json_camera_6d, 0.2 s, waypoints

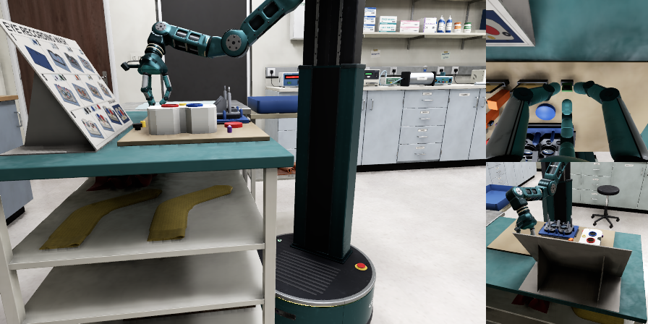R -310 -214 1144, 1 97 26, 37 -24 90, 26, tips 0 -21 153, 19 11 153, -18 11 153. Base. Camera 1014, -1 -97 -26
{"arm": {"position": [-0.310, -0.214, 1.144], "rotation": [-0.929, -0.085, 0.361, 0.371, -0.241, 0.897], "gripper": 0.026, "thumb": [0.000, -0.021, 0.153], "index": [0.019, 0.011, 0.153], "middle": [-0.018, 0.011, 0.153]}, "base": [0.000, 0.000, 0.000]}

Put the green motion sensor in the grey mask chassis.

{"arm": {"position": [-0.310, -0.196, 1.149], "rotation": [-0.929, -0.088, 0.361, 0.371, -0.240, 0.897], "gripper": 0.026, "thumb": [0.000, -0.021, 0.153], "index": [0.019, 0.010, 0.153], "middle": [-0.018, 0.010, 0.153]}, "base": [0.000, 0.000, 0.000]}
